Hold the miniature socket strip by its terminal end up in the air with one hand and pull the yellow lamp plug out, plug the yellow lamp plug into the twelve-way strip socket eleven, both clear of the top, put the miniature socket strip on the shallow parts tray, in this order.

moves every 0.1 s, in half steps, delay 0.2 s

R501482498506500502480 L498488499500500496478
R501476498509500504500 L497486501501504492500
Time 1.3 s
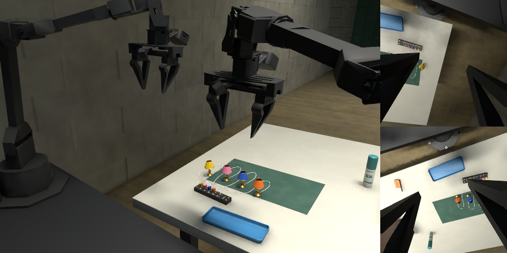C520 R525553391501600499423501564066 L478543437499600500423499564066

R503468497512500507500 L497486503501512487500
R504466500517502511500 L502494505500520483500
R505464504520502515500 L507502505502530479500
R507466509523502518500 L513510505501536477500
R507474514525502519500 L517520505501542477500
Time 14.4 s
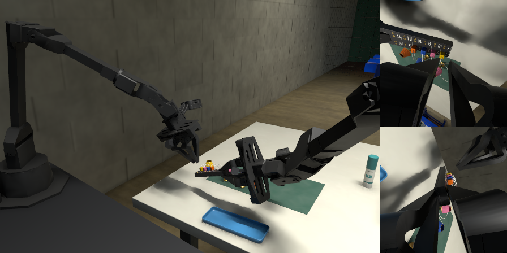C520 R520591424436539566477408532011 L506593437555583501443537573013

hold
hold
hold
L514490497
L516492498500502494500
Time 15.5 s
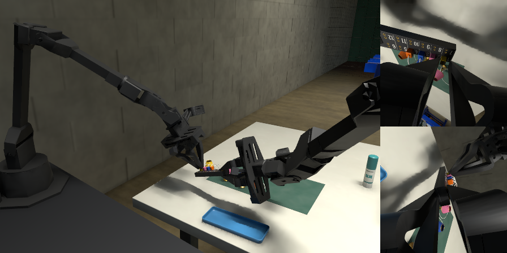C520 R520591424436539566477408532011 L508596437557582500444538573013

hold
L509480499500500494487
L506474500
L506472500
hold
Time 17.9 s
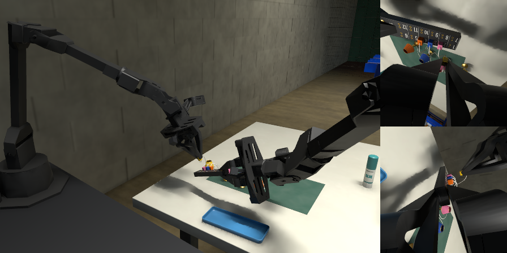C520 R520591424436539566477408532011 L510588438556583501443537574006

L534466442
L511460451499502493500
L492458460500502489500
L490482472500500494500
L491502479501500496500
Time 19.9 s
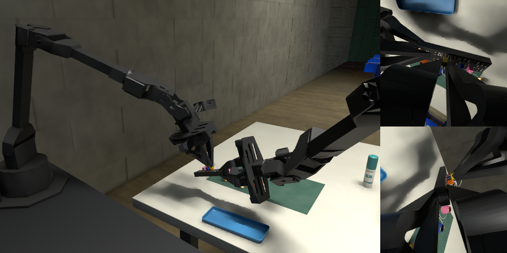C520 R520591424436539566477408532011 L515589425555583499443538573006

R497460507509500504500 L511494494500500496500
R494452509511500504500 L509502493501500498500
R492442510514500508500 L506512491500502500500
R489432511517498511500 L502520490501502503500
R487422510518498514500 L499528487500502504500
R487418512520498515500 L495534485500502506500
R485418511 L495534485
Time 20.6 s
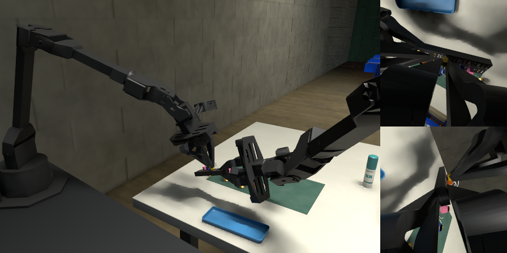C520 R520590424436537567477407530011 L515590425556583500443538573006

R486422509 L494532487
R487440506510500508500 L496512490499502502500
R490456504504500506500 L497494492498502499500
R490460503503500503500 L497490492499502497500
L496488494
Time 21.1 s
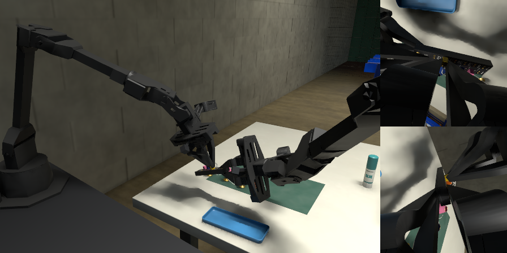C520 R520589424436536567478407528011 L516589425556583500443538573006

R493458506
hold
L501482498500502496511
hold
hold
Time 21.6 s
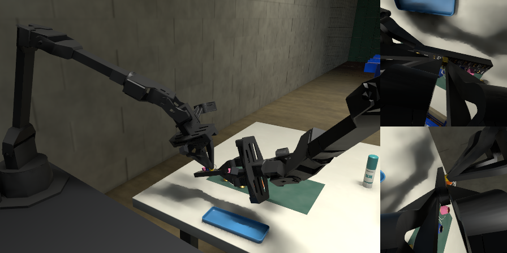C520 R519590424435537566478407531011 L515590424556583500443538573006

L503482499500500496500
L503476499
L494454504501504492500
L484432507503510486500
L478422513506522481500
L479420515510530476500
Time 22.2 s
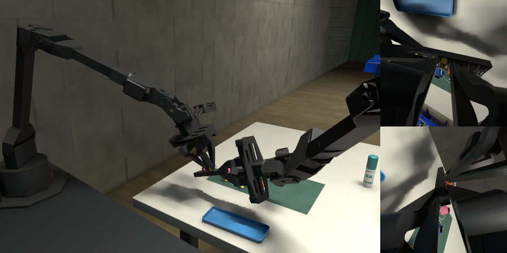C520 R519590424435537566478407531011 L514590424555583499445537575017

L483436517510538474500
L486452518512540475500
L488462519512540475500
L490466520512540477500
L492470520513540477500
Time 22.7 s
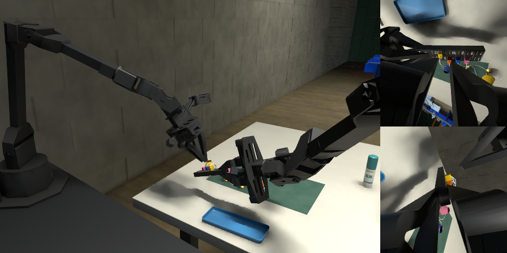C520 R519590424435537566478407531011 L510585427562578490471534590017

L493476519513540479500
L491494518511540483500
L489510517510540487500
L486516518509542489500
L486516518509542489500
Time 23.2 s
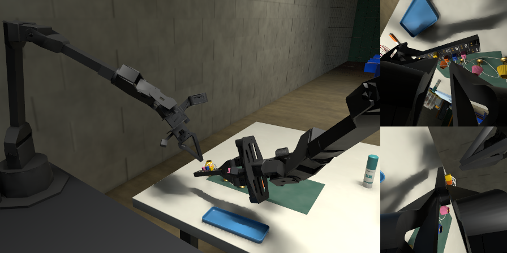C520 R519590424435537566478407531011 L508587430564574478504525597017

L488514519510542487500
L492508520510542485500
L496504522511542483500
L496502520511542483500
L498500521511542483500
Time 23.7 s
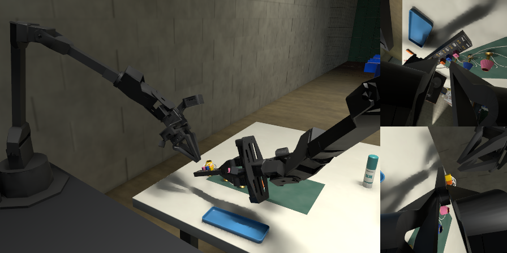C520 R519590424435537566478407531011 L505590434562570465536514592017

L498498521513542484500
L498498521513542484500
L496500520512542486500
L497500518512538486500
L498498516512532487500
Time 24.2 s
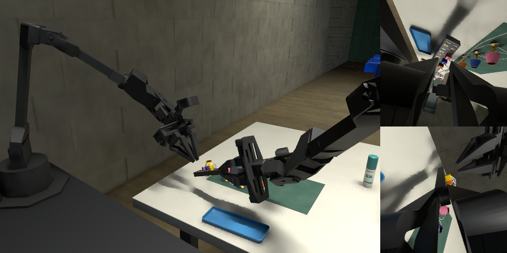C520 R519590424435537567478407530011 L503592437556569454563501578017

L498496514508524490500
L502494512506518491500
L503494508
hold
hold
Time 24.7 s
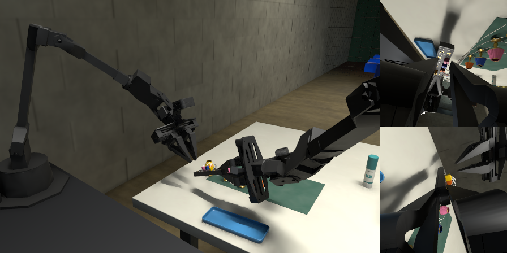C520 R519590424435537567478407530011 L502593439552568449575493566017

hold
L513496501497502497523
L519502497493500495500
L524510494491500496500
L525516491
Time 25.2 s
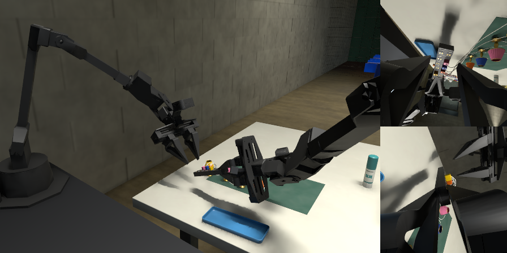C520 R519590424435537567478407530011 L502594439551568447576493565040

L525518486
L522518483497500497500
L521514485
L520510489
hold
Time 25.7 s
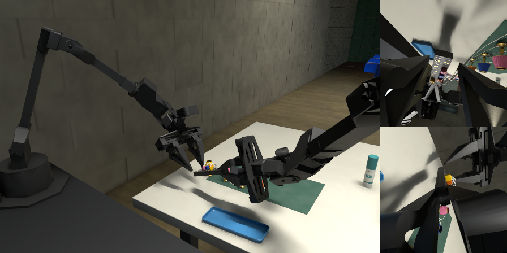C520 R519590424435537567478407530011 L505599437551566445575496566040

hold
hold
hold
L510482502500500494460
L508476501
L508474501
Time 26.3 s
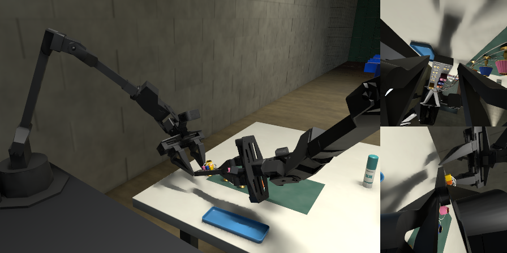C520 R519590424435537567478407530011 L506601436551566445575496566040

hold
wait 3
R497458507507500503529
hold
hold
R497458507510500502500
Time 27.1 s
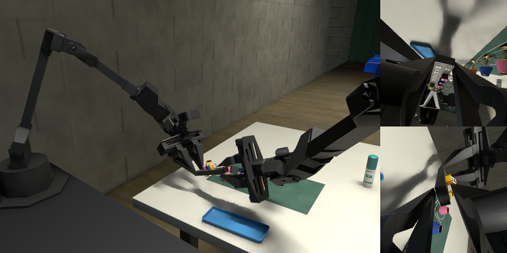C520 R519590424435537567478407531040 L506601436551566445575496566024

R503452499
R512440486513498501500
R526430467
R540416449
R549406438510500502500 L513468494502498494500
R552392430 L520456482509494495500
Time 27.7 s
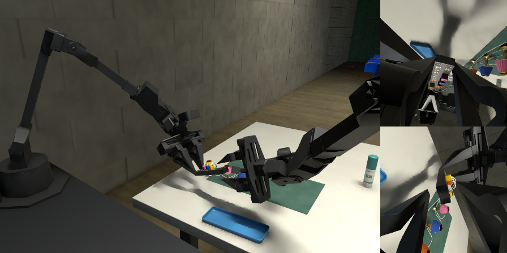C520 R521588421435537566478407530040 L506601436551566445575496566024

R549384431 L529450464514490497500
R542384437 L538442444517486500500
R536392443 L539450429521482506500
R529406449 L539470419522480515500
R522418457 L539482414523480518500
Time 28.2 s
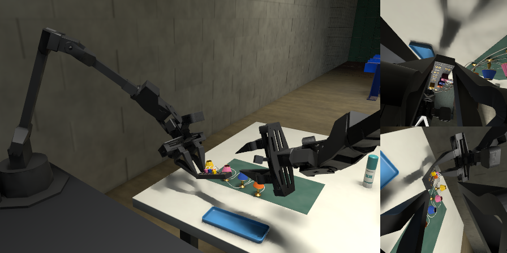C520 R530574409435536567479407530040 L508601430550572451571498570024

R516432465 L540478412524482516500
R510444476 L540480412522484515500
L539484414522484515500
L535488424520486515500
L529496434517490511500
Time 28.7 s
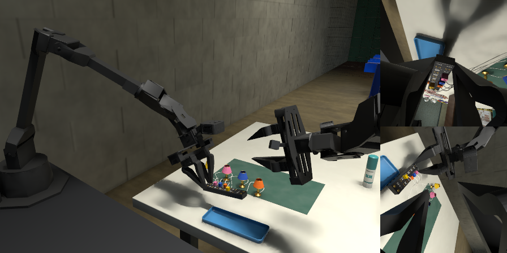C520 R534565403435536567479407529040 L513600414542585469559499580024

L521506452514494508500
R500470494 L511514472
L506514485
L505506493
R500470494
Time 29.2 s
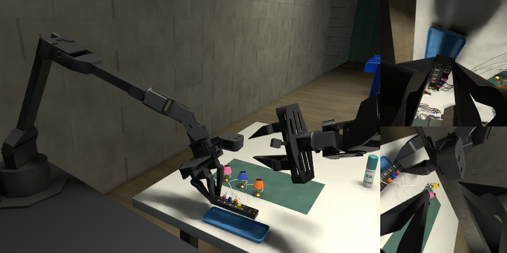C520 R534565403435536567479407529040 L516603404536591481554497584024

L505494498499500497500
L505494498
hold
L506498496498502495500
L508506497497502492500
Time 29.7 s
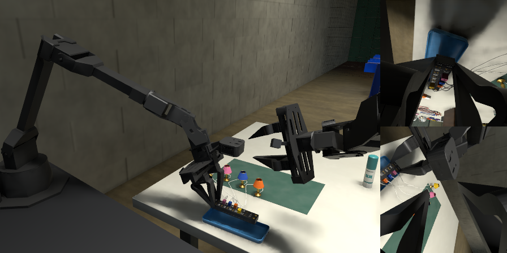C520 R534565403435536567479407529040 L516604404536591481554496584024

L508518497497502490500
L507526499497502492500
L504526500
L504524500
L504520501
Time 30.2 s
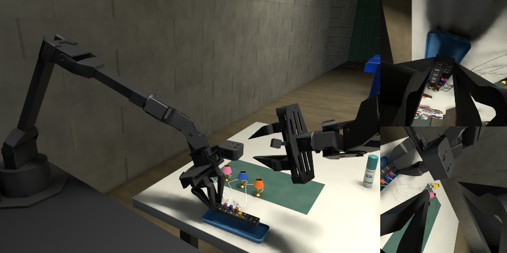C520 R534565403435536567479407529040 L517608403539590479556495583024

L504516501
L504510501499500497500
hold
hold
hold
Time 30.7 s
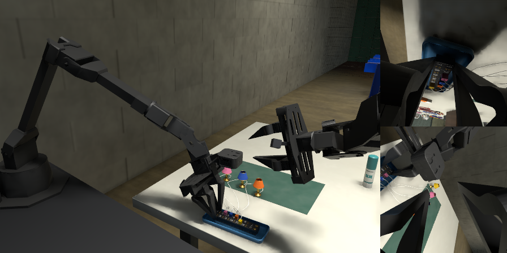C520 R534565403435536567479407529040 L517612403540589478556495583024

hold
L506486502500500496510
L508468501500500494509
L502450505
L499430508499500491500
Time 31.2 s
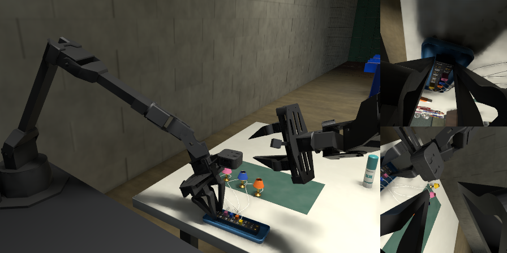C520 R534565403435536567479407529040 L518612403540589478556495583034

L494406510
L493384512
L494374510
L496374509498498488500
L497382507
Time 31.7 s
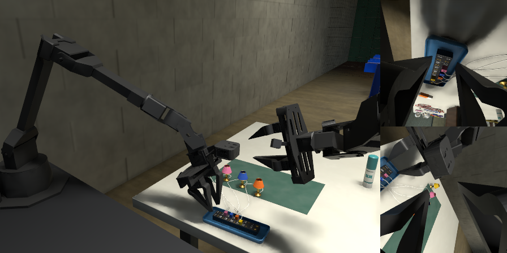C520 R534565403435536567479407529040 L515604405540589478556495582033

L500390506
L503400503
L505412504
L507424503
hold
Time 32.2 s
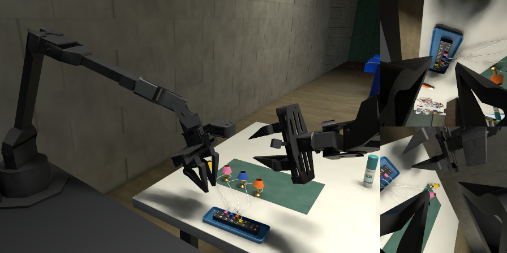C520 R534565403435536567479407529040 L513593406539589479556495583033

hold
hold
hold
hold
hold
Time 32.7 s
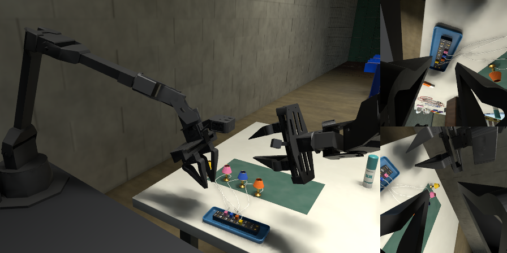C520 R534565402435536567479407529040 L513592406539590479556495583033

hold
hold
hold
hold
hold
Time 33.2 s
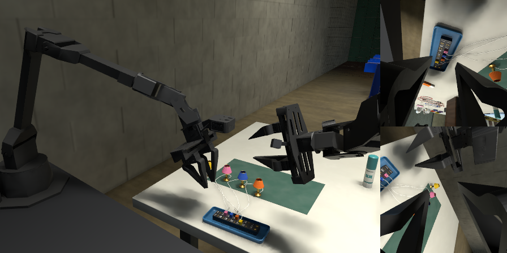C520 R534565402435536567479407529040 L513592406539590479556495583033

done
